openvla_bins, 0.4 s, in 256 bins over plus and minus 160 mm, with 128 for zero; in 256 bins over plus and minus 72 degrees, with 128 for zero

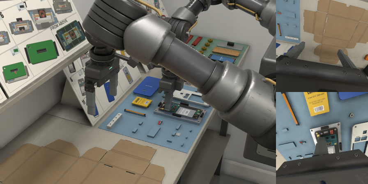R 109 48 1550, -4 87 49, 40 -43 81, 0. L -98 24 1201, -4 87 49, -43 42 -79, 110. Base. Camera 823, 4 -87 -49

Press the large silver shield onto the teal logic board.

128 131 130 128 128 128 0 128 128 128 128 128 128 255 128 128 128
